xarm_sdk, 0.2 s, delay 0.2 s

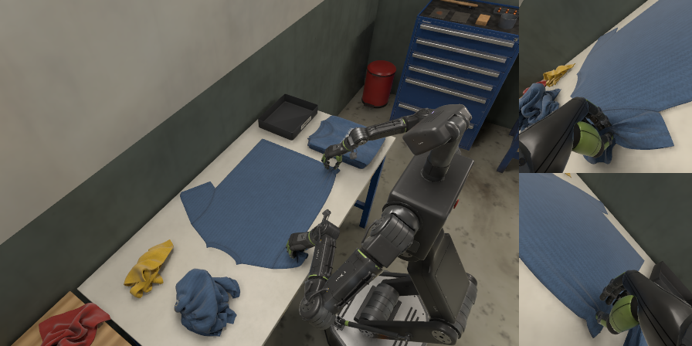R 461 -243 46, 0 0 -100, 91 41 0, 18, tips 15 30 124, 21 63 125, 4 63 125, -13 64 122, -27 65 109. L 351 218 15, 1 1 -100, -94 -35 -1, 3, tips 16 -41 122, 21 -58 124, 4 -59 124, -12 -55 122, -28 -58 109. Base. Camera -42 883 1294, 45 -52 -73, -80 -60 -6
right.set_servo_cartesian([461.3, -242.5, 46.0, -179.9, 0.1, 113.9])
right.set_gripper_position(160)
right.move_thumb(14.9, 30.2, 124.3)
right.move_index(20.8, 63.4, 125.3)
right.move_middle(3.9, 63.2, 125.3)
right.move_ring(-12.8, 63.9, 121.6)
right.move_little(-27.3, 65.3, 109.3)
left.set_servo_cartesian([351.4, 218.0, 14.5, -179.4, 0.1, -69.5])
left.set_gripper_position(29)
left.move_thumb(16.1, -40.5, 122.2)
left.move_index(20.7, -58.2, 124.3)
left.move_middle(4.2, -59.3, 123.9)
left.move_ring(-12.3, -55.5, 121.6)
left.move_little(-27.9, -57.9, 109.4)
base.move(0.0, 0.0, 0.0)

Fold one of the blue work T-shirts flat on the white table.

right.set_servo_cartesian([457.4, -237.5, 46.2, -179.9, 0.1, 128.5])
right.set_gripper_position(280)
right.move_thumb(14.8, 22.6, 124.3)
right.move_index(21.1, 69.6, 125.2)
right.move_middle(3.8, 69.6, 125.1)
right.move_ring(-12.8, 70.1, 121.6)
right.move_little(-27.6, 72.0, 109.3)
left.set_servo_cartesian([350.8, 218.4, 10.8, -179.7, 0.3, -69.5])
left.set_gripper_position(0)
left.move_thumb(17.0, -50.6, 118.2)
left.move_index(20.0, -51.8, 122.1)
left.move_middle(4.3, -57.4, 123.2)
left.move_ring(-12.4, -56.1, 121.6)
left.move_little(-27.8, -57.9, 109.4)
base.move(0.0, 0.1, 0.0)
